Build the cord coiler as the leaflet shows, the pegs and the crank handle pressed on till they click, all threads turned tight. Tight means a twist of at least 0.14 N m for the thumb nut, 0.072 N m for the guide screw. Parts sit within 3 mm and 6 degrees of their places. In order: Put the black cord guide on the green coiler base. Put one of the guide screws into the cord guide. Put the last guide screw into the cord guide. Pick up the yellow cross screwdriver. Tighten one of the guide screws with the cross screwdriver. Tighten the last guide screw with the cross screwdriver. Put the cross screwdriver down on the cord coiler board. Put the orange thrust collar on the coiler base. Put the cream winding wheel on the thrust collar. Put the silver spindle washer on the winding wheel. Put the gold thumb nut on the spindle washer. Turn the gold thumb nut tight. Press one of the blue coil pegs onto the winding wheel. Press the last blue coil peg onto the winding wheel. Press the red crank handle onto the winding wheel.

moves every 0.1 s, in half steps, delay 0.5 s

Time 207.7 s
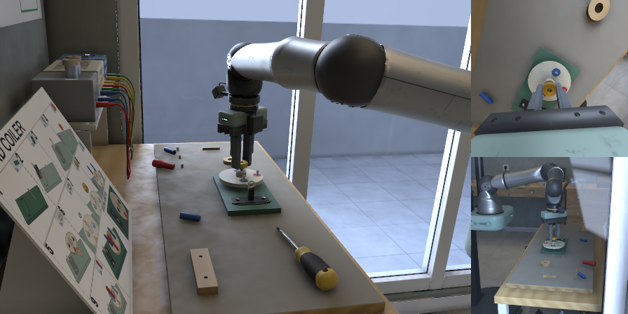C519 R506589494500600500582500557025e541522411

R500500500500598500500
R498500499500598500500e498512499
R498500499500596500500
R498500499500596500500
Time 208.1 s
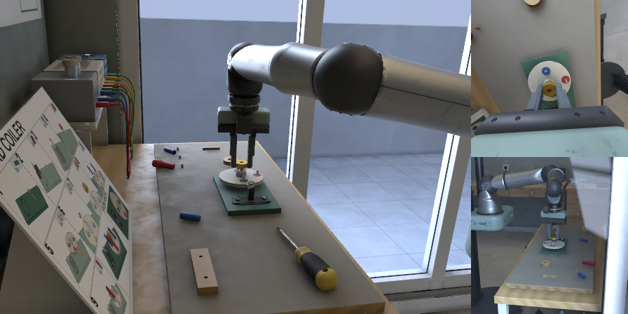C519 R506589494500600500599500485025e540526410

R498500499500598500500e498512499
R498500499500598500500
R498500499500596500500
R498500499500596500500e498512499
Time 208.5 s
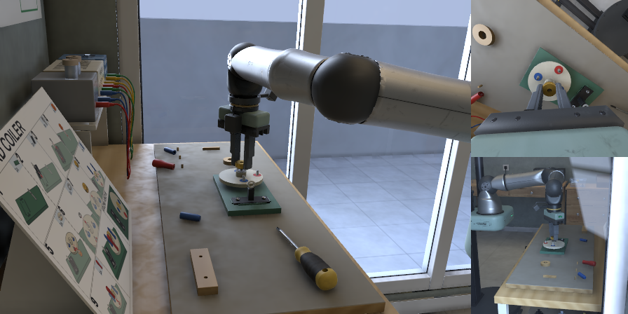C519 R506589494500600500562500421025e540528410

R498500499500596500500
R498500499500596500500
R500500500500598500500e498514499
R500500500500590500500
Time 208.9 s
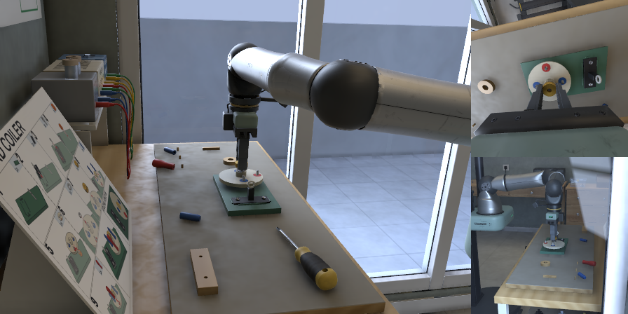C519 R506589494500600500491500400025e540530409

R500500500500556500500
hold
hold
R500500500500500500500
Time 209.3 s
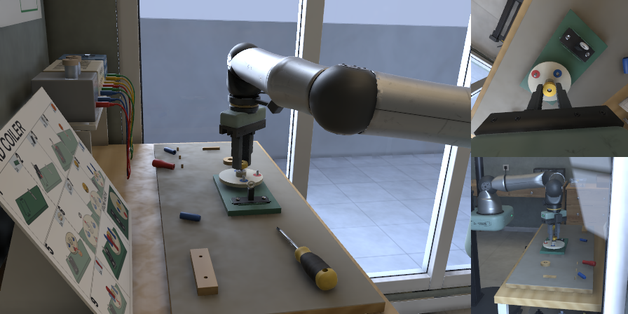C519 R506589494500600500425500433025e539533409

R500500500500500500511
hold
hold
hold
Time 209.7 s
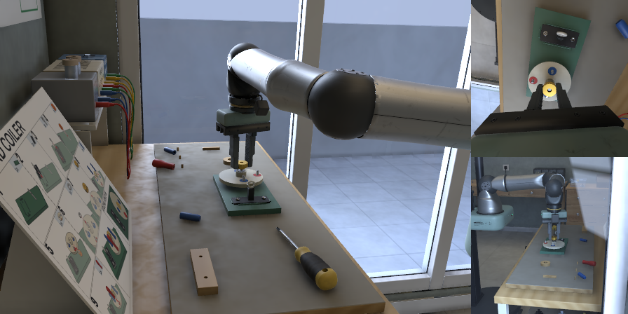C519 R506589494500600500411500454025e539533409

R500500500500494500500
R500500500500456500500
R500500500500418500500e500498500
R500500500500402500500
R500502500500400500500
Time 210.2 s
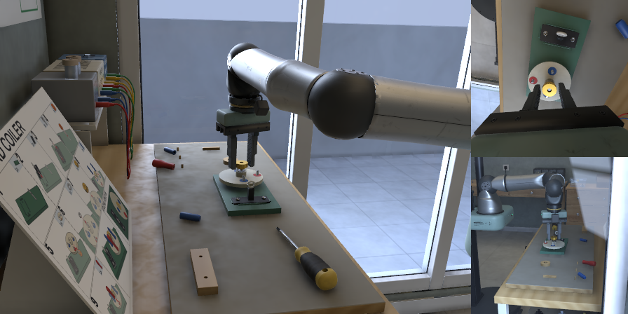C519 R506589494500600500411500454036e539533409

R499500502500398500500
R499500502500398500500e501494503
R500500500500400500500
R501500498500400500500
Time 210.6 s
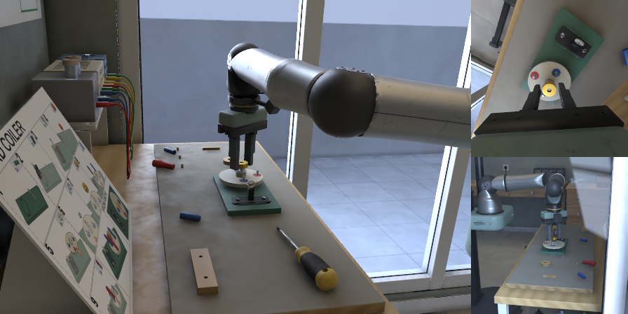C519 R506589494500600500447500415036e539532409

R500498500500398500500e503490499
R500500500500398500500
R500500500500400500500e502490501
R500498500500400500500
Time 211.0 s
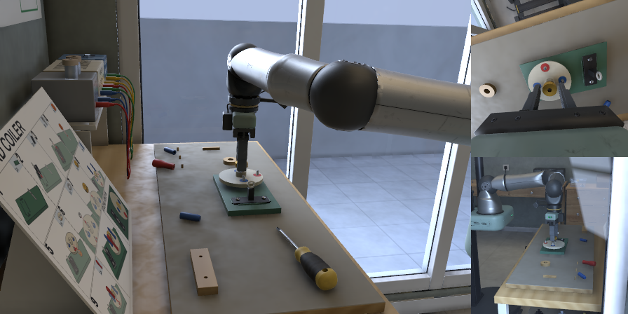C519 R506589494500600500522500402036e539530410

R500500500500398500500e501494498
R500500500500398500500
R500502500500400500500
R500500500499400502500
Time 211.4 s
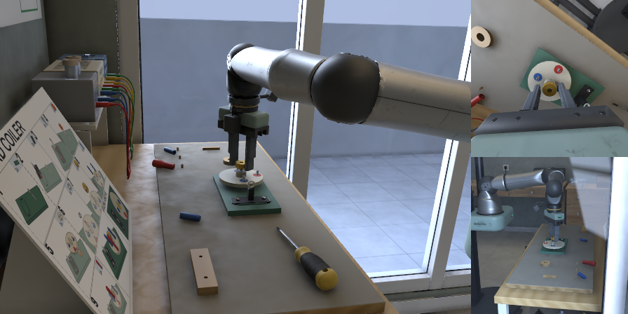C519 R506589494500600500584500446036e540527410

R500500500499398502500e504486501
R500500500502398501500
R500500500500400500500
R500498500500400500500e503486503
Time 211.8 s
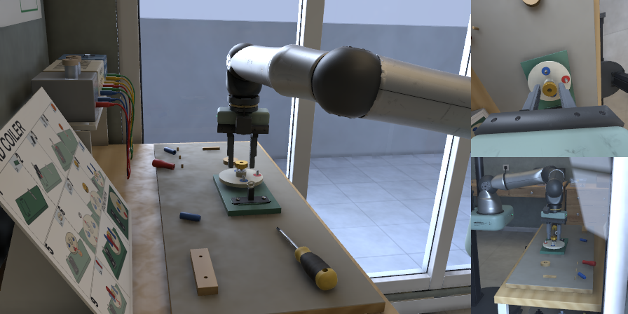C519 R506589494501600500598500522036e540525410

R500498500500398500500
R499500497500398500500
R500500500500400500500e503484503
R500500500500400500500
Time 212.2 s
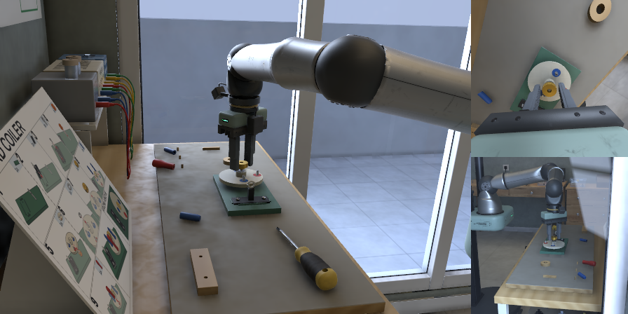C519 R506589494500600500554500584036e541521411

R500502500500398500500
R501500503500398500500e506482506
R500500500500400500500
R500500500500406500500
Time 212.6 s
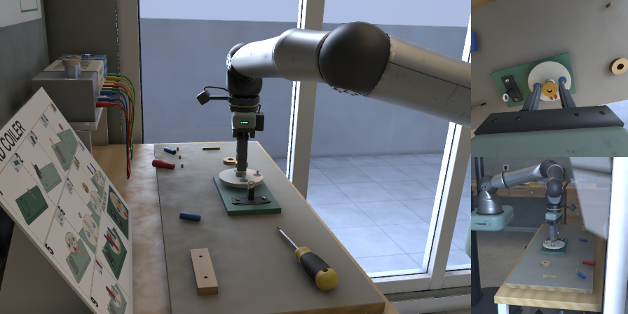C519 R506589494500600500478500598036e542517412

R502498501500442500500
R500500500
R498500499500498500500
R500500500
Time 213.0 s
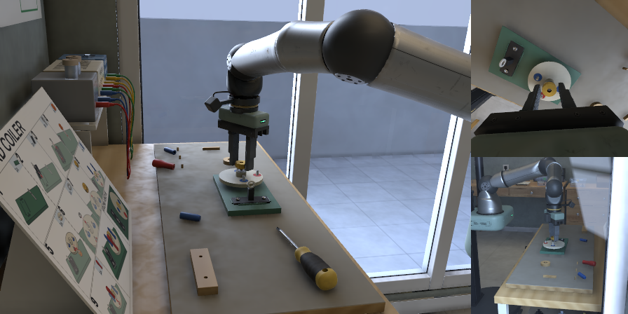C519 R506589494500600500415500553036e543513413

hold
R500500500500500500464
hold
hold
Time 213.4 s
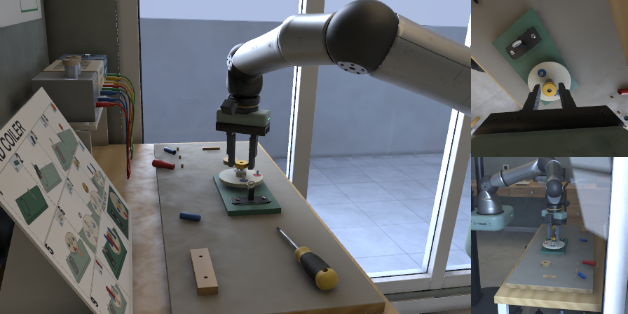C519 R506589494500600500405500530036e544511414

hold
R500500500500508500500
R500500500500544500500e494516494
R500500500500584500500
R500500500500600500500
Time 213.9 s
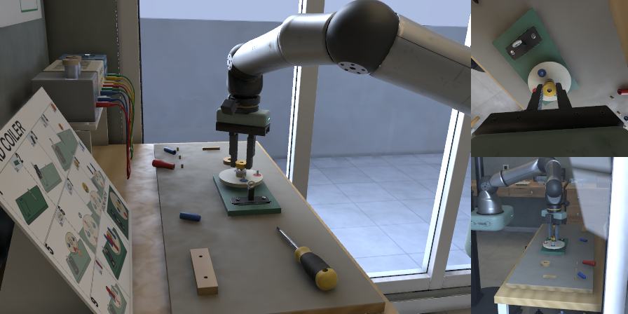C519 R506589494500600500405500530025e544510414

R500500500500602500500e494524494
R500500500500602500500
R500500500500602500500
R500500500500604500500e493522495
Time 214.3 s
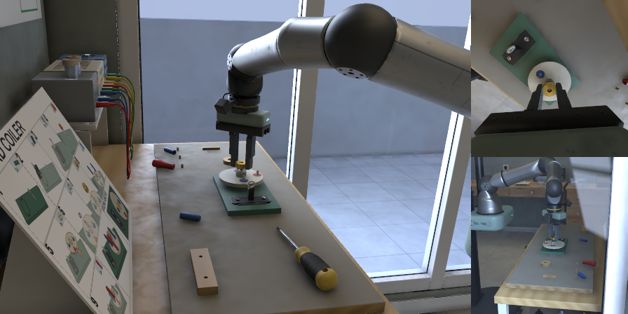C519 R506589494500600500420500560025e543513413

R500500500500604500500
R500500500500602500500
R500500500500602500500e497518497
R500500500500602500500
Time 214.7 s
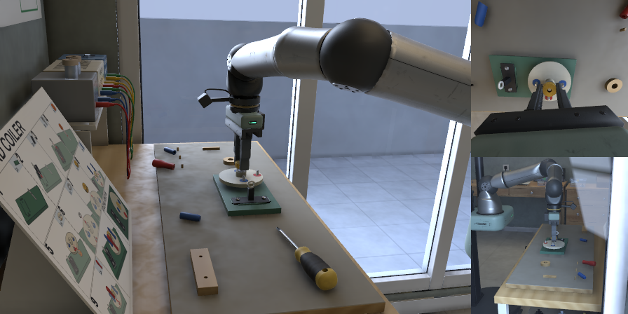C519 R506589494500600500487500599025e542518411

R500500500500604500500e497518497
R500500500500604500500
R500500500500602500500
R500500500500602500500e496516499
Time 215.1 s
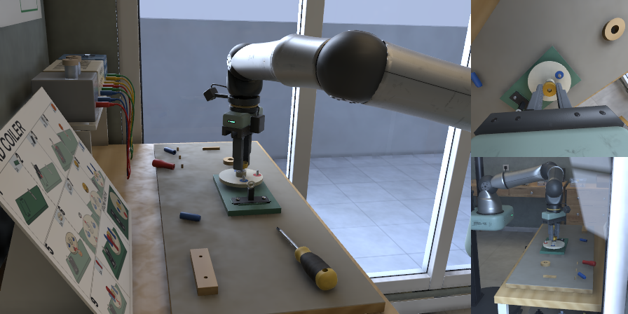C519 R506589494500600500562500579025e541522411

R500500500500602500500
R500500500500602500500
R500500500500604500500e498514499
R500500500500604500500
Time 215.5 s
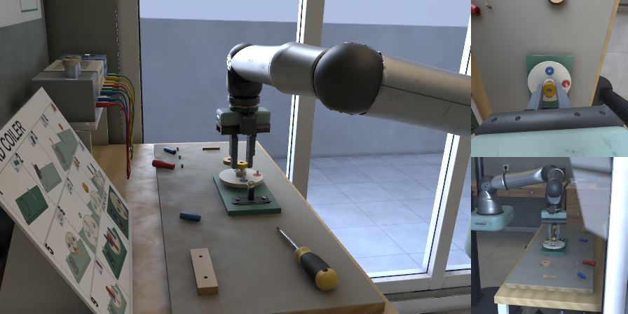C519 R506589494500600500599500511025e540525410

R500500500500602500500
R500500500500602500500e498512499
R500500500500604500500
R500500500500602500500e498512499
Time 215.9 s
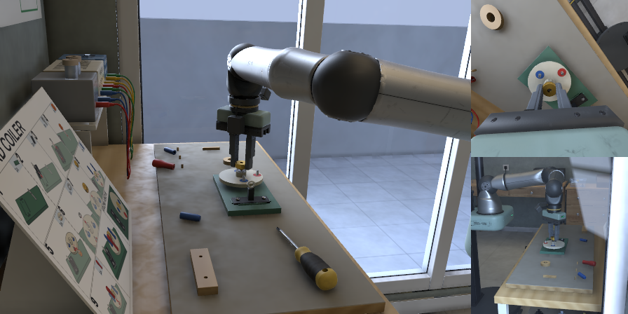C519 R506589494500600500577500436025e540528410

R500500500500602500500
R500500500500604500500
R500500500500600500500e498514499
R500500500500588500500
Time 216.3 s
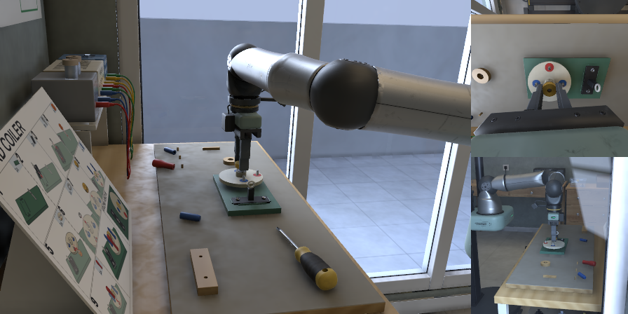C519 R506589494500600500508500400025e539530409

R500500500500576500500
R500500500500564500500e497532503
R500500500500538500500e497542503
hold
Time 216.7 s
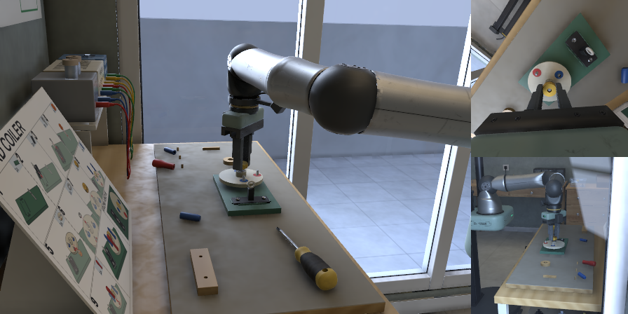C519 R506589494500600500435500424025e539533409

hold
hold
R498500499500500500511e499524504
Re497526501
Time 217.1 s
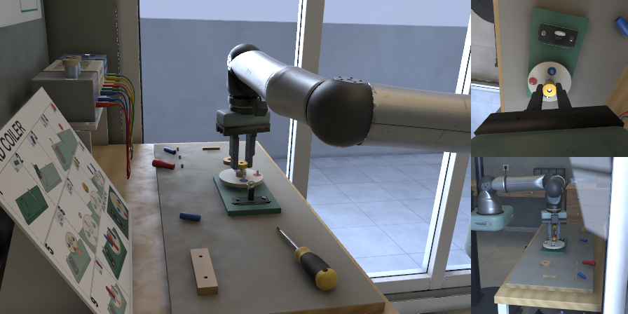C519 R506589494500600500408500461025e539538409

R500500500
hold
R500504500500476500500
R500500500500436500500
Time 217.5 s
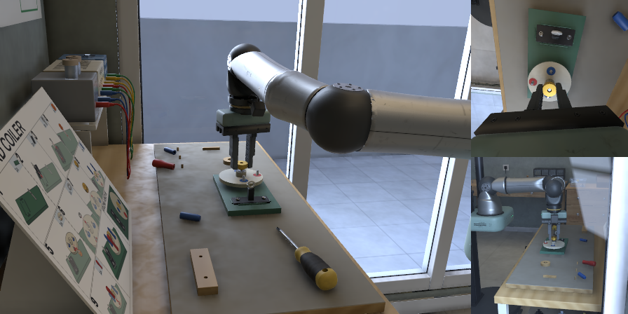C519 R506589494500600500408500462035e539541410

R502498501500408500500e501502498
R500500500500400500500
R500500500500398500500
R500500500500398500500e501502498
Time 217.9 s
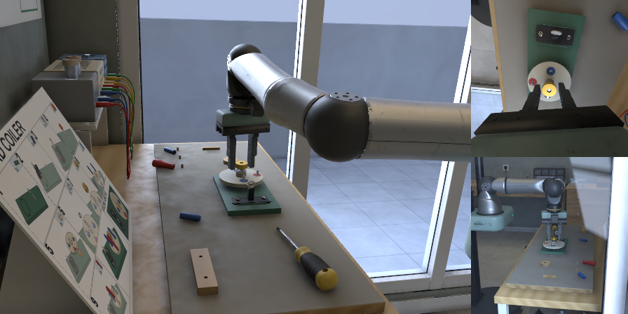C519 R506590494500600500411500455036e538542410

R500500500500400500500
R500500500500400500500
R500500500500400500500e501502498
R500500500500398500500
